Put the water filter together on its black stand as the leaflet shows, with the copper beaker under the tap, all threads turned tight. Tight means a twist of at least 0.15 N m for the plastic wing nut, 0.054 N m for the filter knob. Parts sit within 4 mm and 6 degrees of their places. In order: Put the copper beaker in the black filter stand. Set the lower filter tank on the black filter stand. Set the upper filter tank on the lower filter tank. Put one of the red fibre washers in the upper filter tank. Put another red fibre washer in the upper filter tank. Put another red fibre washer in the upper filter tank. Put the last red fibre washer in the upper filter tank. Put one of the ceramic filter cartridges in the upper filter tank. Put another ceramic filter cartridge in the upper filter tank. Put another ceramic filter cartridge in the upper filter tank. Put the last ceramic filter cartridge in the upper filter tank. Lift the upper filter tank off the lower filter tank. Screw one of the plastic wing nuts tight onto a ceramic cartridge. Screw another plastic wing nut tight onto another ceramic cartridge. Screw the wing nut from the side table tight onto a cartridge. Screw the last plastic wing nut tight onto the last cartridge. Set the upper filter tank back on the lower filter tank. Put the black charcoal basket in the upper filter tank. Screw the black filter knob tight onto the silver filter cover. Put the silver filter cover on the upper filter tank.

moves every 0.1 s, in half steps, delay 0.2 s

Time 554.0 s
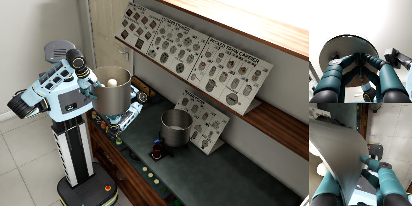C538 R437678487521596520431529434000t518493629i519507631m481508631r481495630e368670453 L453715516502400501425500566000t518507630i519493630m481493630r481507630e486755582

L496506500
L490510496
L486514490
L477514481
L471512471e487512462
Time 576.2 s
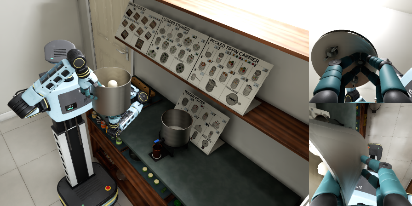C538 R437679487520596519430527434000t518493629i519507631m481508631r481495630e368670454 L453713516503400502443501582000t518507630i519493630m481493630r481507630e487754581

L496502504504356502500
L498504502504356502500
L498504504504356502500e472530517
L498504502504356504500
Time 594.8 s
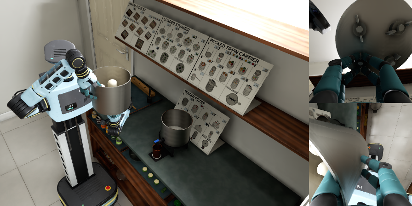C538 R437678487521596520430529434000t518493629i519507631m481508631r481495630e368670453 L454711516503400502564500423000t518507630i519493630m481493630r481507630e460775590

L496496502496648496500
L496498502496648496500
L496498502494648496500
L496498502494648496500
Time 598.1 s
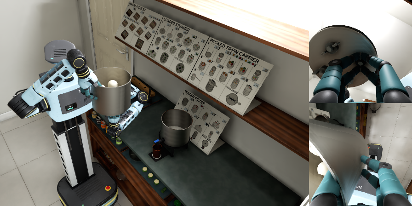C538 R437679487520596518430527434000t518493629i519507631m481508631r481495630e368670454 L454712516503400503463501593000t518507630i519493630m481493630r481507630e488753581

L496502502504408502500
L498502502504412502500
R494492502506500494500 L496498502500512500500
hold
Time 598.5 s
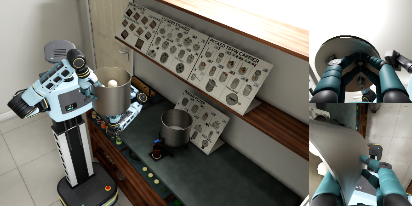C538 R437678487520596518431527433000t518493629i519507631m481508631r481495630e368670453 L453712516503400503422499563000t518507630i519492630m481494630r481509631e486756582

hold
Li500520488m500523486r500479488
hold
R496490502 Lt501489496i500515492m500519490r500485492
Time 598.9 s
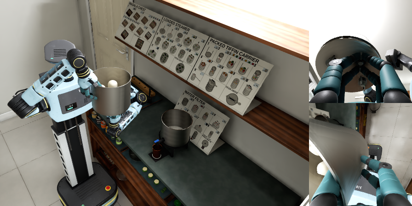C538 R437679487520596518430527433000t518493629i519507631m481508631r481495630e368670453 L453712516503400503425499566000t518508630i519494630m481492631r481506630e486756582

Lt500496499i500505498m500507497r500495498
Lt500501500i500499500m500499500r500501500
Lt500503500i500497500m500497500r500503500
Lt500505500i500495500m500495500r500505500
Lt500510500i500488500m500490500r500512500
Lr500510501
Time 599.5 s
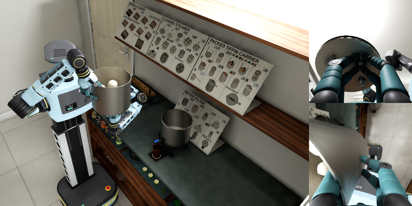C538 R437679487520596518430527434000t518493629i519507631m481508631r481495630e368670454 L453712516503400503425499567002t518511631i519492630m481489631r481508630e486756582

Lt500505500i500492501m500494500
R494490502506500492500
Lr500502500
hold
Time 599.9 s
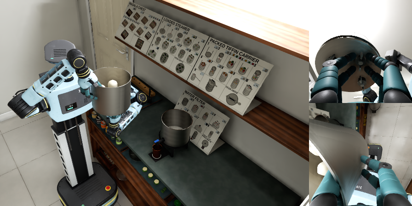C538 R437679487520596518430527433000t518493629i519507631m481508631r481495630e368670454 L453712516503400503426499567022t518520631i519482630m481481631r481518631e486756582

hold
L496512502
L496526504498500496500
L498546508496498488500
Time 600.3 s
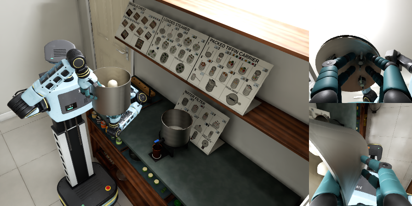C538 R437679487521596519431528434000t518493629i519507631m481508631r481495630e368670453 L453712516503400503426499567023t518520631i519481631m481480631r481520631e486756582

L500558516493494476500
L501564526489490456500
L503566536486486434500
L503564546483484407500
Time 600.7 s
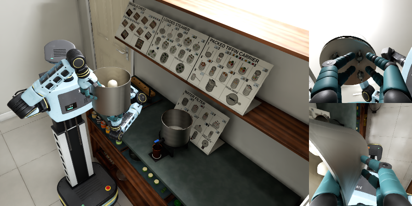C538 R437679487521596519431528434000t518493629i519507631m481508631r481495630e368670453 L453720517495400505425507565023t518520631i519481631m481480631r481520631e485756583

L504564554485484386500e545420547
L504566556492484372500e544404559
L509572552498486364500
L515574546504486366500
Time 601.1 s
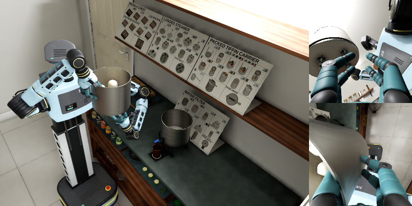C538 R437679487521596519431528434000t518493629i519507631m481508631r481495630e368670453 L453731525444418510435551557023t518520631i519481631m481480631r481520631e490749588

L525574539508486370500
L535568533512486374500
L547564527511484378500
L563554526512482376500
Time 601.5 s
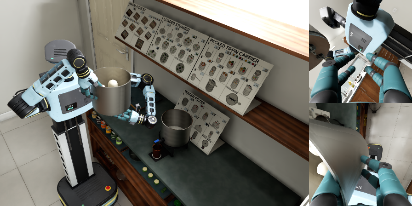C538 R437679487520596518431528433000t518493629i519507631m481508631r481495630e368670453 L455746532402479502484582555023t518520631i519481631m481480631r481520631e495732601

L579544524510480372500
L595526521506480366500
L606506515502480364500
L608482509496482368500
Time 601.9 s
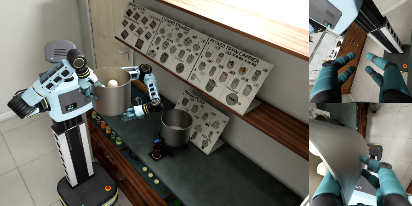C538 R437679487520596519431528434000t518493629i519507631m481508631r481495630e368670453 L467757536413550492535570562023t518520631i519481631m481480631r481520631e493720612

L602460503492484374500
L590446499489488386500
L576440496489492398500
L554446496490496420500
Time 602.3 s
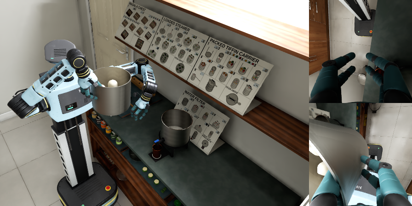C538 R437679487520596519431528434000t518493629i519507631m481508631r481495630e368670453 L487755538472595484568531567023t518520631i519481631m481480631r481520631e488713621

L536456497492498442500
L516472498495500468500
hold
hold
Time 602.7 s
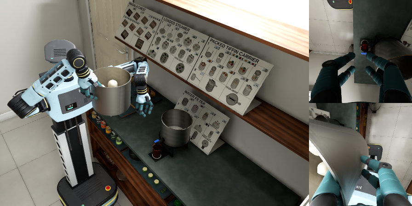C538 R437679487520596519431528434000t518493629i519507631m481508631r481495630e368670453 L498747537517596478573502568023t518520631i519481631m481480631r481520631e486711623

hold
hold
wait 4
L496498500 B501499505
B502496519
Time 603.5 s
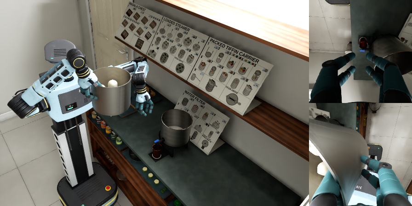C538 R437679487520596518431528434000t518493629i519507631m481508631r481495630e368670453 L499746537520595478573500568023t518520631i519481631m481480631r481520631e486711623

B504493536
B505491546
B505492542
B503495527
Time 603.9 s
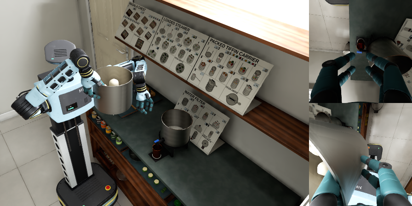C538 R441678489519596520435528429000t518493629i519507631m481508631r481495630e373670451 L499746543522595479569500573023t518520631i519481631m481480631r481520631e482711627

hold
B500500502
L494498502 B500499502
B500499505
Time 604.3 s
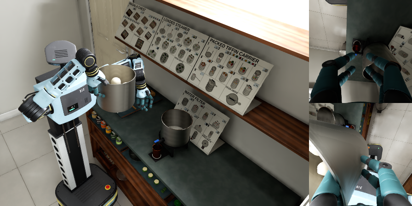C538 R445679492518596521440528425000t518493629i519507631m481508631r481495630e381670449 L499746549523595481564500577023t518520631i519481631m481480631r481520631e475711633

B500499507
B501498508
B501498510
B502498512
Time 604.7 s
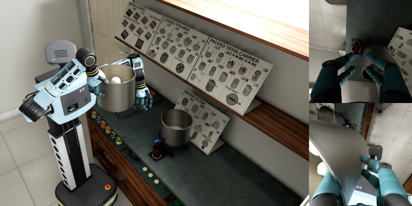C538 R445678492518596521441528424000t518493629i519507631m481508631r481495630e382670449 L499746551523595481562500578023t518520631i519481631m481480631r481520631e474711634

B502498513
B502497514
B501497515
B501496516
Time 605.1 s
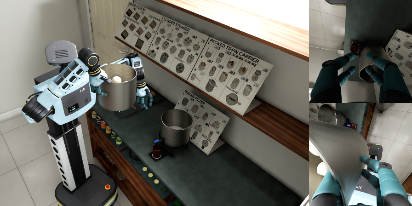C538 R447679494517596522444528422000t518493629i519507631m481508631r481495630e385670448 L499746554524595482560500580023t518520631i519481631m481480631r481520631e471711636

B502496517
B502496518
B502497518
B502497518
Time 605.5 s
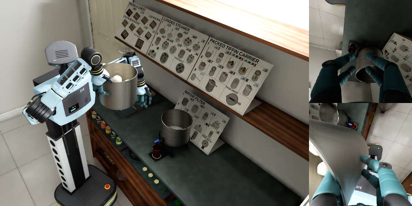C538 R449678496516596523448528419000t518493629i519507631m481508631r481495630e389670447 L498746558525595483556500583023t518520631i519481631m481480631r481520631e466711639

B502497519
B502496519
B502496518
Rr500538466 B502496517
